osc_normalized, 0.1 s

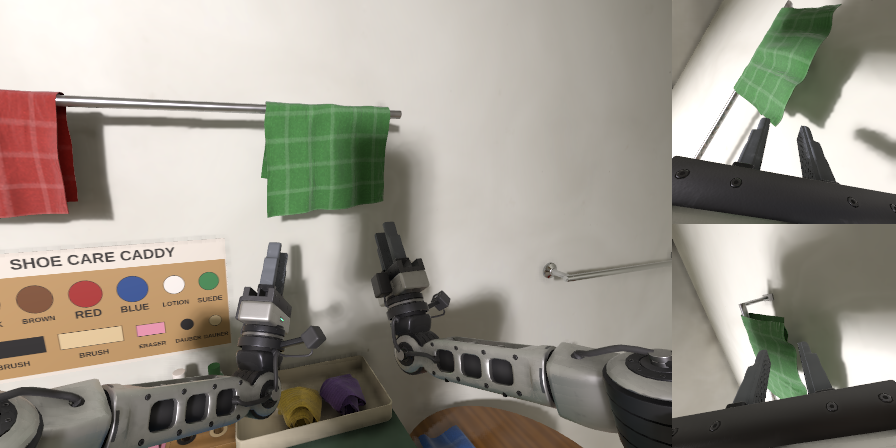R 700 -186 1160, 63 10 77, 76 13 -64, 34. L 670 11 1137, 62 -17 77, 74 -21 -64, 34. Base. Head -8 12. Camera 132 -13 1303, 97 -14 -21, -14 -99 0

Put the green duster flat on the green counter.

[0.013, -0.001, 0.034, -0.001, -0.009, 0.000, 0.38, 0.014, 0.001, 0.034, -0.004, -0.004, -0.002, 0.39, 0.000, 0.000, 0.000, 0.000, 0.000]
